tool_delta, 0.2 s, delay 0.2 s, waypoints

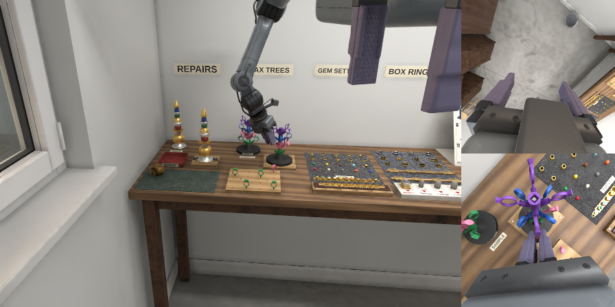R 160 522 1348, 39 88 26, 68 -9 -72, 11. L 148 67 314, 0 100 0, -25 0 97, 94. Base. Camera 628, 0 39 92, 100 1 0

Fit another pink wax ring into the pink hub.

R504497507496497503499 L500500500 B500500500
